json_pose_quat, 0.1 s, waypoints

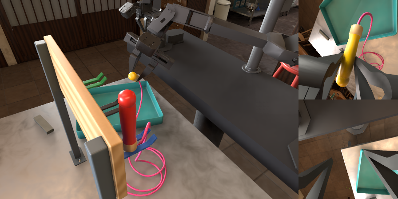R 268 -214 1030, -8 0 -100, -2 100 0, 66. L 470 19 1030, 50 -11 -86, -53 75 -40, 22. Camera 721 474 1373, -43 -64 -64, -84 54 2
{"right": {"position": [0.268, -0.214, 1.030], "rotation": [0.039, 0.011, -0.999, -0.002], "gripper": 0.066}, "left": {"position": [0.470, 0.019, 1.030], "rotation": [0.223, -0.325, 0.908, -0.141], "gripper": 0.022}}

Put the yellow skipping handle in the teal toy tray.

{"right": {"position": [0.269, -0.214, 1.031], "rotation": [0.036, 0.013, -0.999, -0.003]}, "left": {"position": [0.460, 0.008, 1.003], "rotation": [0.170, -0.375, 0.900, -0.144], "gripper": 0.012}}
